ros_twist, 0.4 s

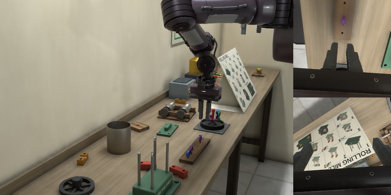R 448 -212 399, 0 0 -100, 0 100 0, 110. L 299 251 111, 0 -1 -100, 90 43 0, 16. Base. Camera -541 1198 554, 75 -59 -28, -62 -79 1

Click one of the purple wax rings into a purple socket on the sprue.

right_twist: {linear: {x: 0.001, y: 0.001, z: 0.000}, angular: {x: 0.00, y: 0.00, z: 0.00}}
right_gripper: {position: 0.110}
left_twist: {linear: {x: -0.030, y: 0.068, z: -0.085}, angular: {x: 0.02, y: -0.01, z: 0.02}}
left_gripper: {position: 0.016}
cmd_vel: {linear: {x: 0.000, y: 0.000}, angular: {z: 0.000}}
